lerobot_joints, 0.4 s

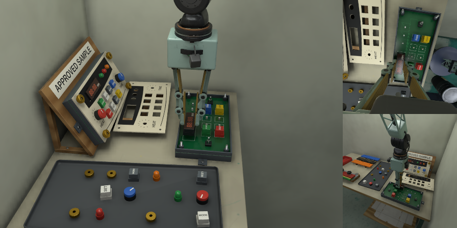R joints 9 39 110 -1 32 81, 745 -115 74, 0 0 -100, -100 0 0, 27. Torso joints 145. Base. Camera 707 673 604, 10 -83 -56, -99 -12 0
{"j1.pos": 9.0, "j2.pos": 38.8, "j3.pos": 109.9, "j4.pos": -0.5, "j5.pos": 31.5, "j6.pos": 81.3, "grip.pos": 15, "t1.pos": 144.6, "forward.pos": 0.0, "left.pos": 0.0, "turn_left.pos": 0.0}

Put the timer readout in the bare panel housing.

{"j1.pos": 9.0, "j2.pos": 39.5, "j3.pos": 110.1, "j4.pos": -0.4, "j5.pos": 30.5, "j6.pos": 81.2, "grip.pos": 10, "t1.pos": 144.6, "forward.pos": 0.0, "left.pos": 0.0, "turn_left.pos": 0.0}
